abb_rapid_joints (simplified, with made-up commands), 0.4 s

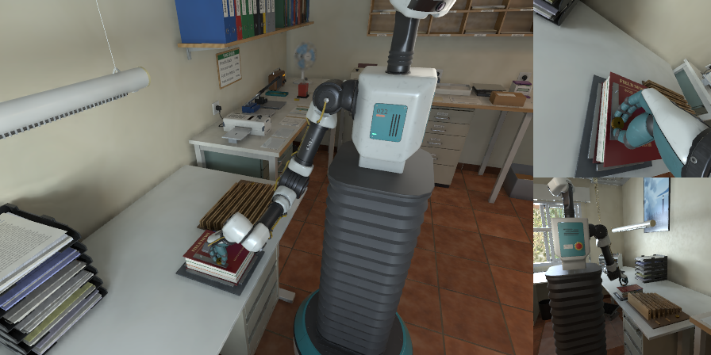R joints 5 18 84 -17 -101 106, 344 -457 97, 1 0 -100, -36 -93 0, 17, tips 13 29 124, 25 61 126, 7 60 125, -10 43 56, -22 42 51. Torso joints 439. Base. Camera 940 26 864, -77 -37 -51, -42 91 -4
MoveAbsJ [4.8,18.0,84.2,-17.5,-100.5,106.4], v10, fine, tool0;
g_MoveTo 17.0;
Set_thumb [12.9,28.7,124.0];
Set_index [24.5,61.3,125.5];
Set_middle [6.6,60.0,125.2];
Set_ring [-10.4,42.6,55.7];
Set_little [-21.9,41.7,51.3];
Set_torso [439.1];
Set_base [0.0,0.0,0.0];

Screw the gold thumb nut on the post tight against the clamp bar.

MoveAbsJ [9.9,17.6,78.3,-15.4,-106.8,116.2], v60, fine, tool0;
g_MoveTo 2.2;
Set_thumb [20.3,50.6,117.0];
Set_index [22.0,50.2,121.6];
Set_middle [5.4,51.3,120.6];
Set_ring [-10.7,42.9,55.4];
Set_little [-21.5,41.7,51.4];
